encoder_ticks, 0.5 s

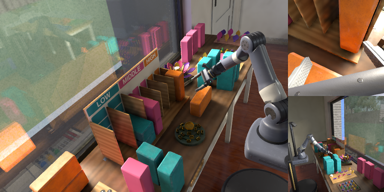R joints 36 46 86 74 50 49, 597 -190 175, 70 40 -59, 59 -79 18, 105. Torso joints 576. Base. Camera 59 1001 1094, 53 -61 -60, -82 -56 -16
2461,2576,3027,2891,2617,2602,105,576,0,0,2048

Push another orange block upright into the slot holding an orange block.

2469,2603,2894,2625,2763,2674,105,576,0,0,2048
